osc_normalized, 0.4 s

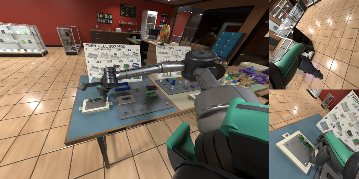R 535 -193 37, 5 0 -100, 100 -8 5, 15, tips 17 26 106, 17 68 108, 7 44 74, -10 40 66, -21 39 60. L 477 359 298, 0 0 -100, -85 -53 0, 96, tips 15 12 123, 21 -106 124, 4 -106 125, -13 -107 122, -28 -104 102. Base. Head -40 30. Camera 130 -59 400, 59 -56 -59, -64 -76 9

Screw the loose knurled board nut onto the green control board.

[0.006, 0.000, 0.003, -0.019, 0.002, 0.335, 0.68, 0.000, 0.000, 0.000, 0.000, 0.000, 0.000, 0.000, 0.000, 0.000, 0.000, 0.000, 0.000, 0.000, 0.000, 0.000, 0.000, 0.000, 0.000, 0.000, 0.000, 0.000, -1.00, 0.000, 0.000, 0.000, 0.000, 0.000, 0.000, 0.000, 0.000, 0.000, 0.000, 0.000, 0.000, 0.000, 0.000, 0.000, 0.000, 0.000, 0.000, 0.000, 0.000]
